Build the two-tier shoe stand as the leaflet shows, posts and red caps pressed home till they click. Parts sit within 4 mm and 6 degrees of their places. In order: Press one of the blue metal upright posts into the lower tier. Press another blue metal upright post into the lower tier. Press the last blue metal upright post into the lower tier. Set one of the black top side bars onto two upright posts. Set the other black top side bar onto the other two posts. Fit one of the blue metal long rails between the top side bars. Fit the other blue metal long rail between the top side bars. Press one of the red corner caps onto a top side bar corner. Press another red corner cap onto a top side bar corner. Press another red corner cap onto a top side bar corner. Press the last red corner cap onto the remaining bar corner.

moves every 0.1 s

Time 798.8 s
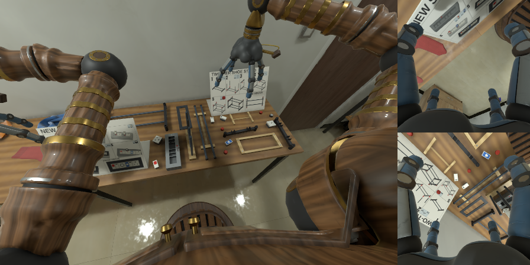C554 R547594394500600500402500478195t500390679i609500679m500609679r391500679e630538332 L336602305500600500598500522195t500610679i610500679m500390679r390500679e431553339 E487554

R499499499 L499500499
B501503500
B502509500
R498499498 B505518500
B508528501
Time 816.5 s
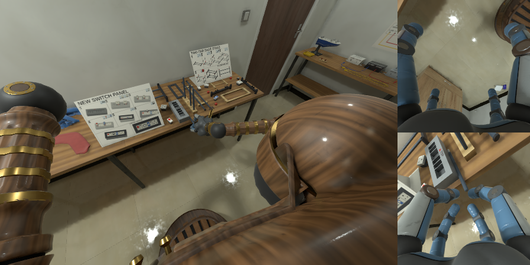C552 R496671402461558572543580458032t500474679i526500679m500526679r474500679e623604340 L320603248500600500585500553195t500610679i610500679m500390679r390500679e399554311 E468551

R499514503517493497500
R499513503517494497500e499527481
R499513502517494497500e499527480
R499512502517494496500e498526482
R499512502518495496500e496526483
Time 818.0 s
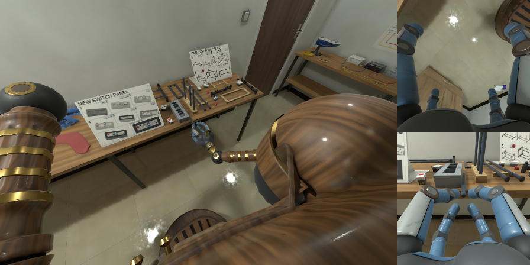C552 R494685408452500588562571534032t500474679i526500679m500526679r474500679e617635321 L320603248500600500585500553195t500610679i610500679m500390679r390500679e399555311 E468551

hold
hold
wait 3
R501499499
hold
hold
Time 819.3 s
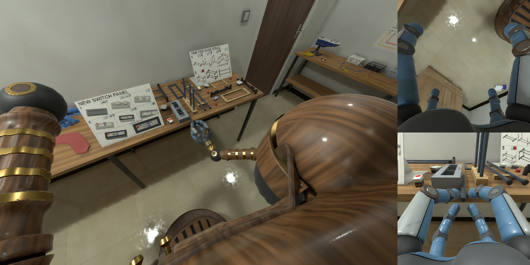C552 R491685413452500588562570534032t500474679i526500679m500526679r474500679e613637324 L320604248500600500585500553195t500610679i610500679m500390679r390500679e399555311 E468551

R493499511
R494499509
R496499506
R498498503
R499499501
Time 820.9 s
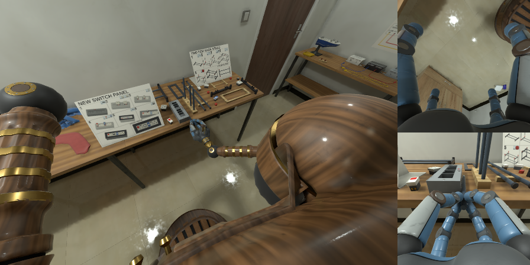C552 R488685418452500588562570534010t500485680i515500680m500515679r485500680e610638327 L321603248500600500585500553195t500610679i610500679m500390679r390500679e399555311 E468551

Rt500505497i492500495m500493496r508500495
Rt500515491i479500486m500480487r521500486
Rt500523485i468501475m500469476r533500475
Rt500524484i465501474m500467475r535500474
Rr534500474
Ri467500475
hold
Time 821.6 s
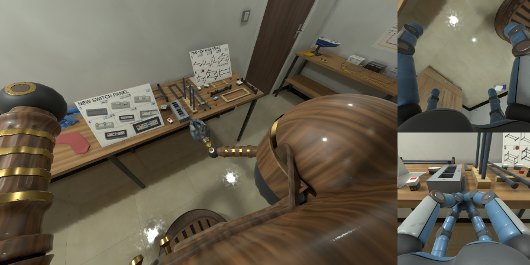C552 R488685418452500588562570534006t500487678i513500678m500513678r487500678e610638327 L321603248500600500585500553195t500610679i610500679m500390679r390500679e399555311 E468551

hold
R500493499
R500486498499500500500
R501476498497500501500
R502469498495500502500
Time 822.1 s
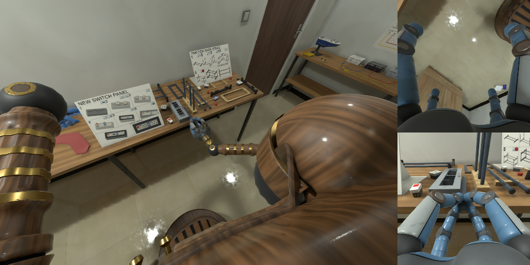C552 R489678418452502588562572531006t500487678i513500678m500513678r487500678e613635327 L321603248500600500585500553195t500610679i610500679m500390679r390500679e399555311 E468551

R501463498491500503500
R500460497486501503500
R499463496484501504500
R498467496483502504500
R498471497483503504500
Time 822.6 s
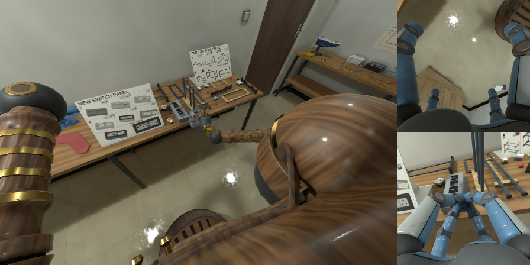C552 R489659417454524585557582508006t500487678i513500678m500513678r487500678e620619335 L320603248500600500585500553195t500610679i610500679m500390679r390500679e399555311 E468551

R498474497483503504500
R499477498482504504500
R499478498482505504500e497469521
R498479498483505504500e495472519
R498480498483506503500e492470521
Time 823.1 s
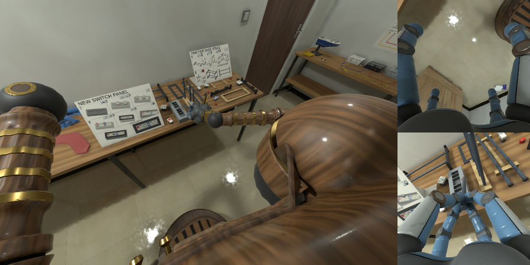C552 R488648416458547577549584475006t500487678i513500678m500513678r487500678e620601345 L321603248500600500585500553195t500610679i610500679m500390679r390500679e399555311 E468551

R497481499483506503500
R497481499484507503500
R498481499484508502500
R498482500484508502500
R497482500484508502500
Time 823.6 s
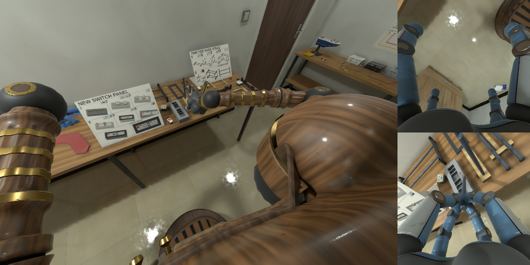C552 R487640415465568565539573444006t500487678i513500678m500513678r487500678e616586355 L321603248500600500585500553195t500610679i610500679m500390679r390500679e399555311 E468551

R497483500484509502500
R497483501484510501500
R497483501485510500500
R497483501485510500500
R497483502485511500500
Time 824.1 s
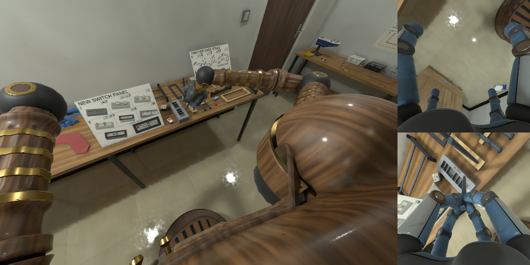C552 R486631416474584548524553419006t500487678i513500678m500513678r487500678e608575362 L321603248500600500585500553195t500610679i610500679m500390679r390500679e399555311 E468551

R497483502486511500500t500522485m500467475r534499475
R496484502486512499500
R495484503486512498500
R495484503487512498500
R495484503487512498500
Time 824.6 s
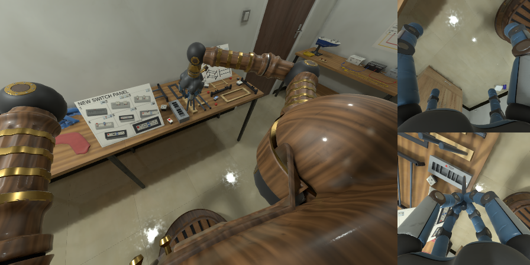C552 R484623417484595528505529405006t500487678i513500678m500513678r487500678e597567369 L321603248500600500585500553195t500610679i610500679m500390679r390500679e399555311 E468551

R495484504487513497500
R493484505488513496500
R492485505488513496500
R493486505489512496500
R493487505491511496500
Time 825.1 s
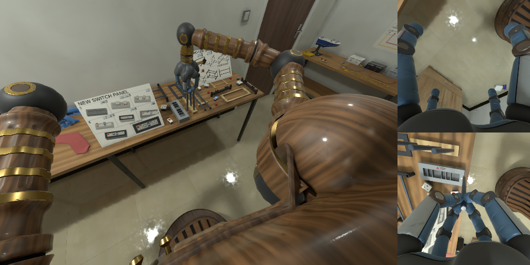C552 R481616420495600508482507402006t500487678i513500678m500513678r487500678e583561376 L321603248500600500585500553195t500610679i610500679m500390679r390500679e400555311 E468551

R493489505493509496500
R494491504495507497500
R496493502496505498500
R498495501498503498500
R499497500
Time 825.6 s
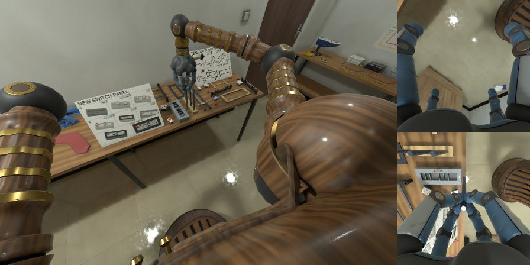C552 R479612422500600500472500404006t500487678i513500678m500513678r487500678e574558378 L321603248500600500585500553195t500610679i610500679m500390679r390500679e400555311 E468551

hold
hold
hold
B502500500
B506500500
B510501500
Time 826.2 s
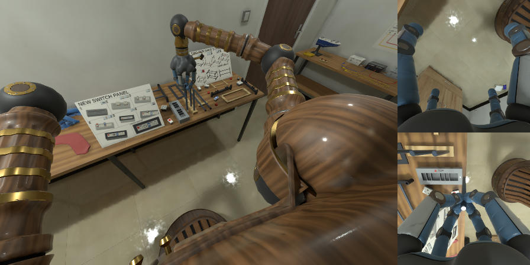C552 R479612422500600501472501404006t500487678i513500678m500513678r487500678e573558379 L321603248500600500585500553195t500610679i610500679m500390679r390500679e399555311 E468551

B514501500
B518501500
B522501500
B525502500
B529502501
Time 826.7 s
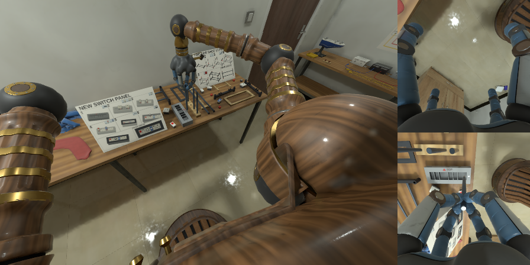C552 R479612422500600500472500404006t500487678i513500678m500513678r487500678e574558377 L321603248500600500585500553195t500610679i610500679m500390679r390500679e400555310 E468551

B532502501
B535502501
Ri467499475r534498474 B537503500
B539503500
B541503500
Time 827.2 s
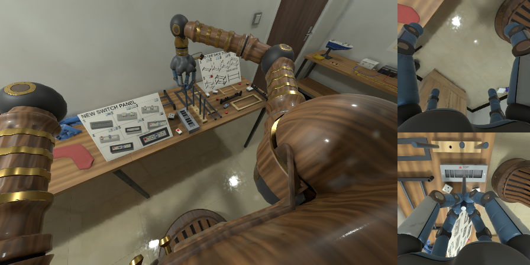C552 R479612422500600500472500404006t500487678i513499678m500512678r487500678e574558377 L321603248500600500585500553195t500610679i610500679m500390679r390500679e401555309 E468551

B543502501
B544502501
B545503501
B546503500
B546503500
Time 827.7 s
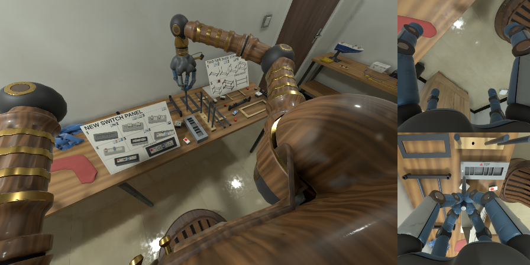C552 R479612422500600500472500404006t500487678i513499678m500512678r487500678e575558376 L321604248500600500585500553195t500610679i610500679m500390679r390500679e401555309 E468551

B545503501
B545503501
B544503501
B542503500
R500499498 B540502500
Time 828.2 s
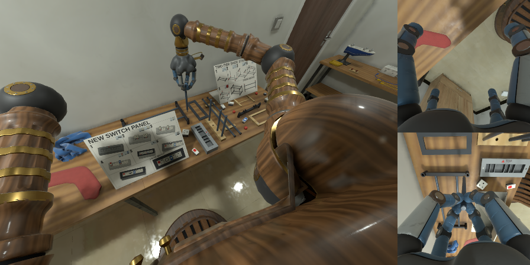C552 R479612422500600500472500404006t500487678i513499678m500512678r487500678e575558376 L321604248500600500585500553195t500610679i610500679m500390679r390500679e401555309 E468551

B539502501
B536502501
B533502500
B531502500
B528502500
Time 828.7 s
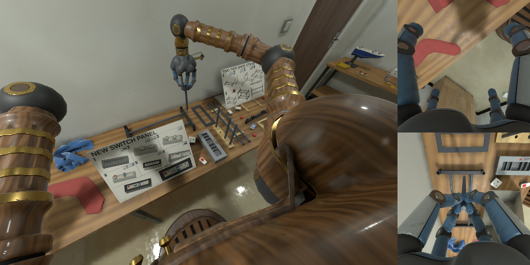C552 R479612421500600500472500404006t500487678i513499678m500512678r487500678e574558377 L321603248500600500585500553195t500610679i610500679m500390679r390500679e401555309 E468551

B524502500
B520502501
B516501501
B512500500
B508500500
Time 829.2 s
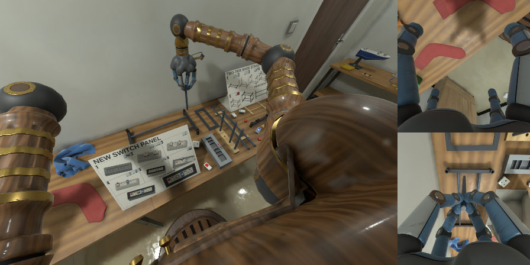C552 R479612421500600500472500404006t500487678i513499678m500512678r487500678e574558378 L321604248500600500585500553195t500610679i610500679m500390679r390500679e400554310 E468551

hold
hold
hold
hold
hold
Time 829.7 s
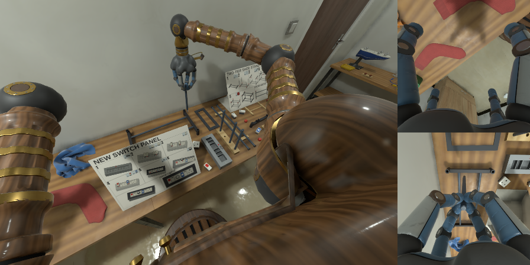C552 R479612422500600500472501404006t500487678i513499678m500512678r487500678e573558379 L321603248500600500585500553195t500610679i610500679m500390679r390500679e399555311 E468551

R499500501
R496500507
R493500515
R489502525500501500500
R486504531e470501506
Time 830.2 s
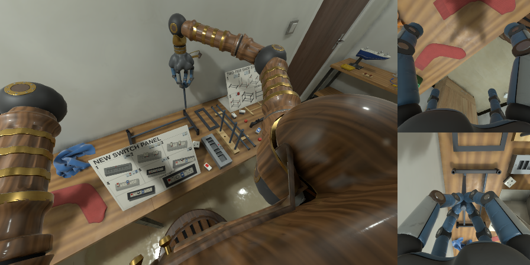C552 R475613431500600499472499404006t500487678i513499678m500512678r487500678e567558380 L321603248500600500585500553195t500610679i610500679m500390679r390500679e399555311 E468551

R486509529e469502506
R489512523501501500500e475505504
R493514514
R497514507
R500511502
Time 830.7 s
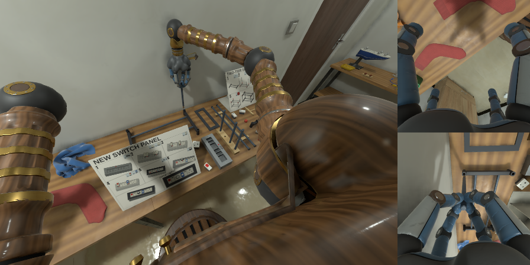C552 R471620440500600501471500404006t500487678i513499678m500512678r487500678e558561382 L321603248500600500585500553195t500610679i610500679m500390679r390500679e400554311 E468551

R501508501t500522486i467499475m499467474
hold
R499501499
hold
hold
hold
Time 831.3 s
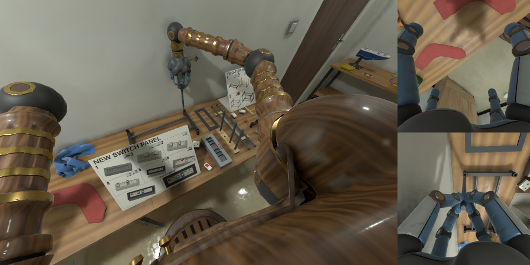C552 R471622440499600501471501404006t500487678i513499678m500512678r487499678e559562382 L321603248500600500585500553195t500610679i610500679m500390679r390500679e399554311 E468551

R500501498499500498500
R500502497
R500503497
R500504498500500499500
R500505499
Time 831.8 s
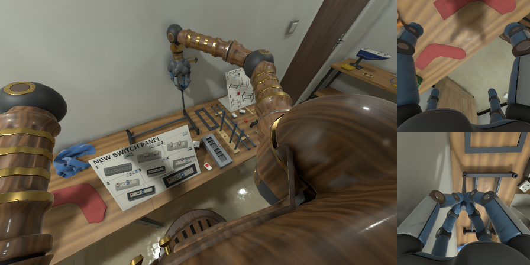C552 R471624440501600502471502404006t500487678i513499678m500512678r487499678e559563382 L321603248500600500585500553195t500610679i610500679m500390679r390500679e400554311 E468551

R500504499
R500504498499500499500
R501505498
R500505499
R500507499
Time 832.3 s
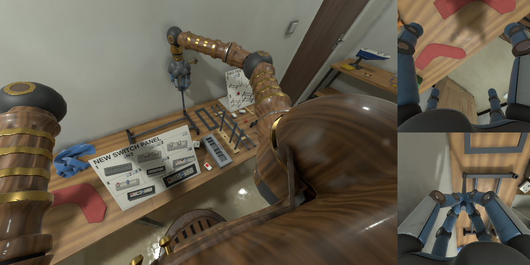C552 R471626440501600502471502404006t500487678i513499678m500512678r487499678e558564382 L321603248500600500585500553195t500610679i610500679m500390679r390500679e399555311 E468551

R500509499
R500500499
Rt500524484i467501475m500468476r534501475
hold
R501500499
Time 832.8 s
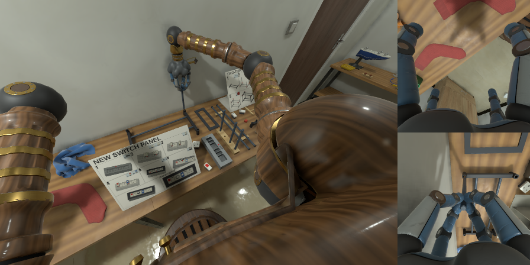C552 R471626440501600502471502404006t500487678i513500678m500512678r487500678e558564382 L321603248500600500585500553195t500610679i610500679m500390679r390500679e400555311 E468551

hold
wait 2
R501501498
R501502498
R500501499
R500500500
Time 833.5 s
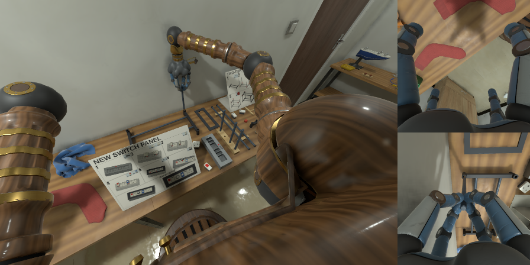C552 R471626440501600501471502404006t500487678i513500678m500512678r487500678e558564382 L321603248500600500585500553195t500610679i610500679m500390679r390500679e399554311 E468551

R500500500
hold
R501499498
hold
hold
R499498498
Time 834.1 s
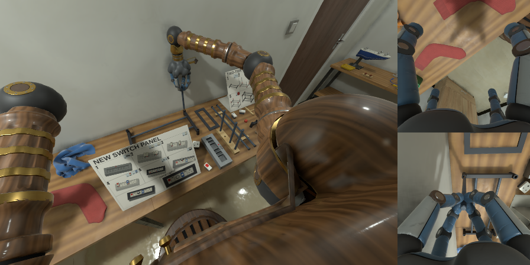C552 R471626440501600501471502404006t500487678i513500678m500512678r487500678e558564382 L321603248500600500585500553195t500610679i610500679m500390679r390500679e400554311 E468551

R498498498
R499500499
R500502499
R500503499
hold
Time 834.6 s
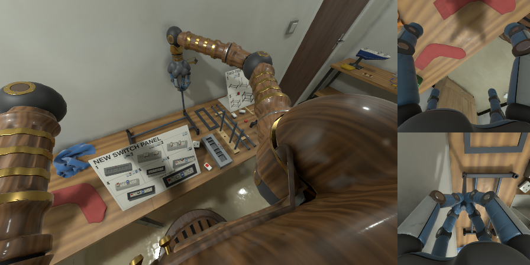C552 R471626440501600502471502404006t500487678i513500678m500512678r487500678e558565382 L321603248500600500585500553195t500610679i610500679m500390679r390500679e399554311 E468551

R500502498
R500501499
R500501501
hold
R500499500
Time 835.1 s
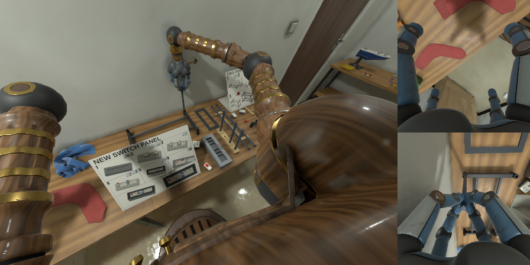C552 R471626440501600502471502404006t500487678i513500678m500512678r487500678e558565382 L321603248500600500585500553195t500610679i610500679m500390679r390500679e400555311 E468551

R501500499t500523485m500467475r534499474
R501501499
R501501499
R501502499
R501503499
R501502500
R502501501
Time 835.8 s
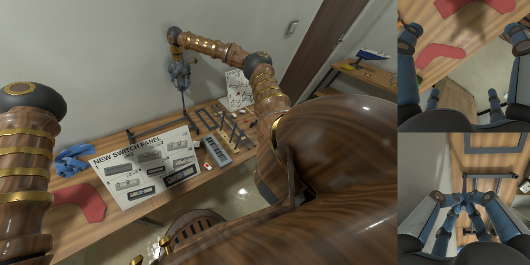C552 R471626440501600502471502404006t500487678i513500678m500512678r487500678e558565382 L321603248500600500585500553195t500610679i610500679m500390679r390500679e400555311 E468551

hold
R501500500
R502499499
R502500499
R502499499
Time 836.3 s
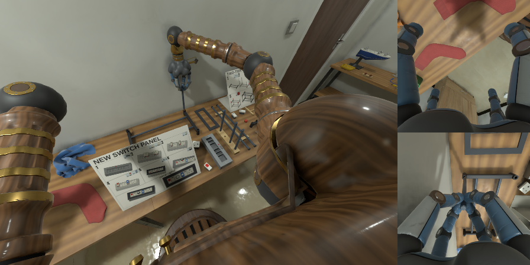C552 R472626440501600502471502404006t500487678i513500678m500512678r487500678e558565382 L321603248500600500585500553195t500610679i610500679m500390679r390500679e400554311 E468551

R501498497
R500500497
R499501498
R500502498
R500503498
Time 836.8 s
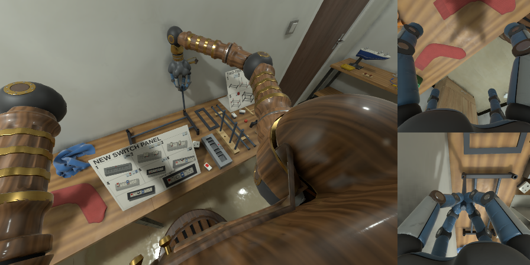C552 R472626440501600501471502404006t500487678i513500678m500512678r487500678e558565382 L321603248500600500585500553195t500610679i610500679m500390679r390500679e400554311 E468551

R499503499
R499502499
R500501497
R500501497
R500500498
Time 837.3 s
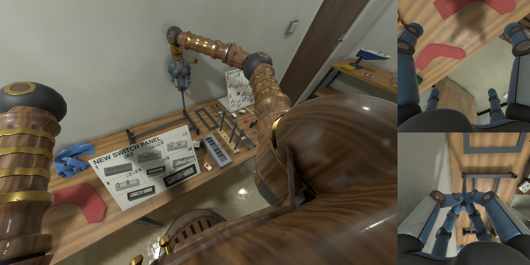C552 R471626439501600501471502404006t500487678i513500678m500512678r487500678e558565382 L321603248500600500585500553195t500610679i610500679m500390679r390500679e400554311 E468551

R499499499
R499500498
R498499498
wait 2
R500501499
R500502499
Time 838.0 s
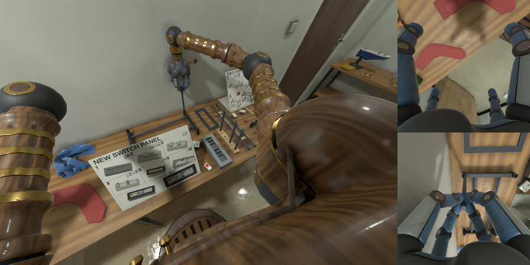C552 R471626439501600501471502404006t500487678i513500678m500512678r487500678e557565382 L321603248500600500585500553195t500610679i610500679m500390679r390500679e400554311 E468551

R500503499
hold
R500501500
R500501501
hold
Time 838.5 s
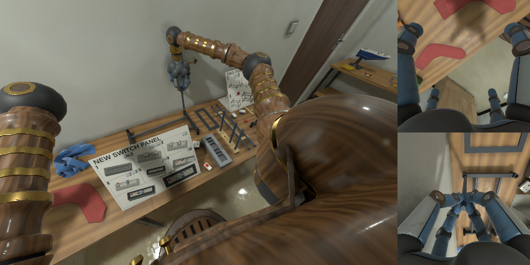C552 R470626440501600502471502404006t500487678i513500678m500512678r487500678e557565382 L321603248500600500585500553195t500610679i610500679m500390679r390500679e400555311 E468551

R500500500
R500499500
R501500499
R501502499
hold
R500503499
hold
R501501501
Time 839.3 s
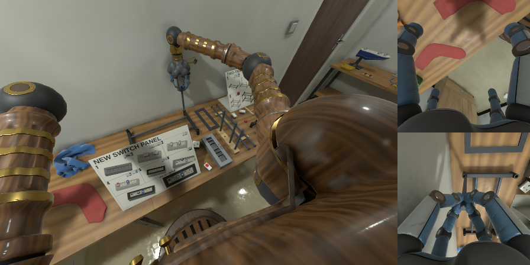C552 R470626440501600502471502404006t500487678i513500678m500512678r487500678e557565382 L321603248500600500585500553195t500610679i610500679m500390679r390500679e399555311 E468551

R501501503
hold
R502500501
R502500499t500522485i467499475m499467474
R501501499
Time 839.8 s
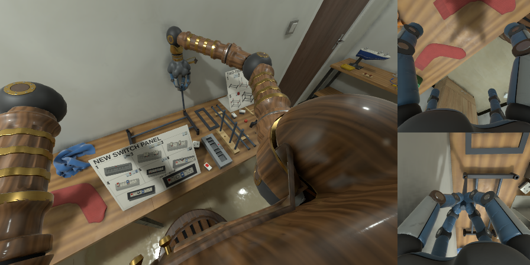C552 R471626440501600503471503404006t500487678i513499678m500512678r487500678e558565382 L321603248500600500585500553195t500610679i610500679m500390679r390500679e400555311 E468551

R501502499
R501503499
hold
R501502500
R502501501
R502501502
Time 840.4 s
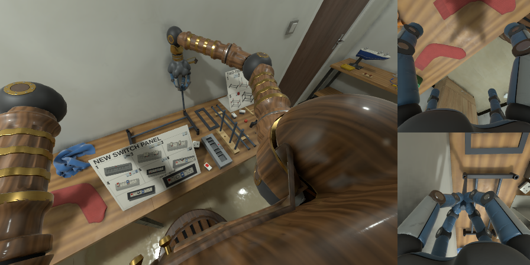C552 R471626441501600502471502404006t500487678i513499678m500512677r487499678e558566382 L321603248500600500585500553195t500610679i610500679m500390679r390500679e400555311 E468551

R502500501
R502500499
R502501498
R501502498
R501502499
R501503499
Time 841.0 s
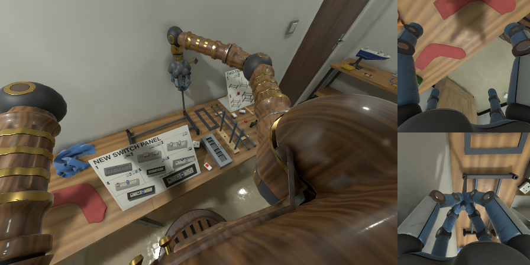C552 R472626440501600502471502404006t500487678i513499678m500512677r487499678e558566382 L321603248500600500585500553195t500610679i610500679m500390679r390500679e400554311 E468551

hold
R501502499
R502501499
R502501498
R501500497
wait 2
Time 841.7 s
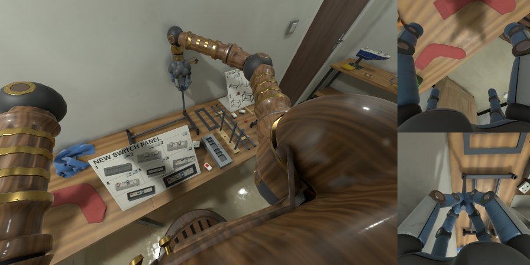C552 R472626440501600501471502404006t500487678i513499678m500512677r487499678e559566382 L321603248500600500585500553195t500610679i610500679m500390679r390500679e400554311 E468551

R500499497
R499500497
R500501498
R500502498
R501502499
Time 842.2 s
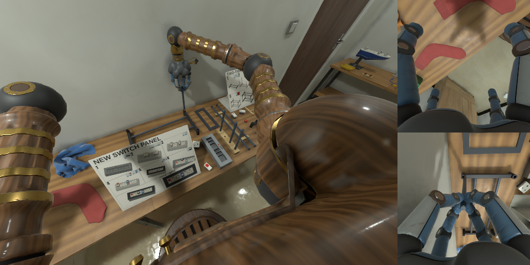C552 R472626439501600501471502404006t500487678i513499678m500512677r487499678e558566382 L321603248500600500585500553195t500610679i610500679m500390679r390500679e400554311 E468551

R501502500
R500501500
R498500498
R499501497
R500500497
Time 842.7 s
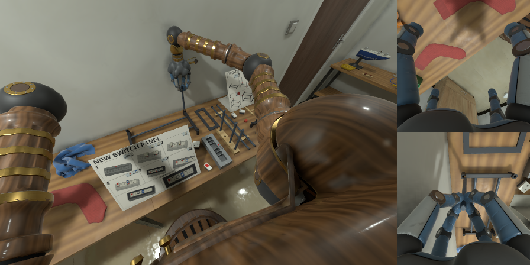C552 R471626439502600501471501404006t500487678i513499678m500512677r487499678e558566382 L321603248500600500585500553195t500610679i610500679m500390679r390500679e400554311 E468551

R499499498
hold
R499498498
R499499498
R500500499
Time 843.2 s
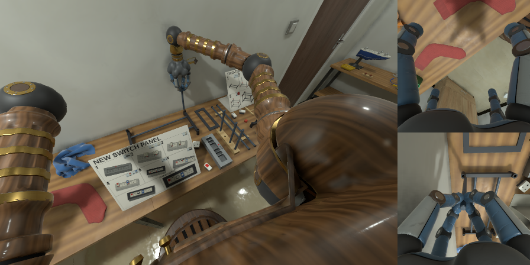C552 R471626439502600501471501404006t500487678i513499678m500512677r487499678e558566382 L321603248500600500585500553195t500610679i610500679m500390679r390500679e400554311 E468551

R500501499
R500502499
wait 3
R499501499
hold
R499500499
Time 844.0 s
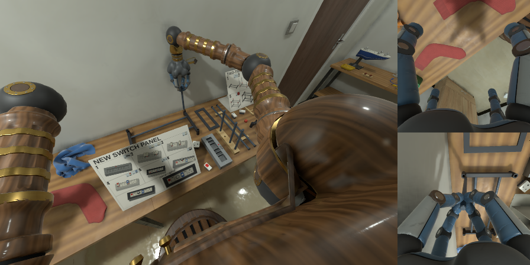C552 R470626439502600501471501404006t500487678i513499678m500512677r487499678e557566382 L321603248500600500585500553195t500610679i610500679m500390679r390500679e400554311 E468551

R499499500
hold
R498498500
hold
R499500499
